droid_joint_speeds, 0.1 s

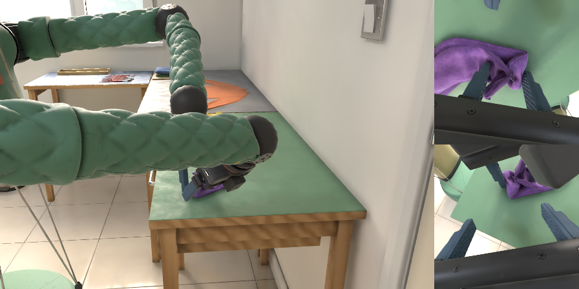R joints 93 61 -105 98 132 -79 -96, 706 -319 837, -38 55 -74, 82 57 0, 100. L joints 98 4 -109 94 94 -73 34, 680 -230 800, 5 3 -100, -83 -56 -6, 48. Torso joints 552. Base. Camera 671 -1067 1220, 7 93 -35, 100 -8 0

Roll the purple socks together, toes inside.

[0.00, 0.00, 0.00, 0.00, 0.00, 0.00, 0.00, 0.09, 0.02, -0.01, -0.02, 0.02, 0.03, 0.03, 0.02, 0.62, 0.003, 0.000, 0.000, 0.00]
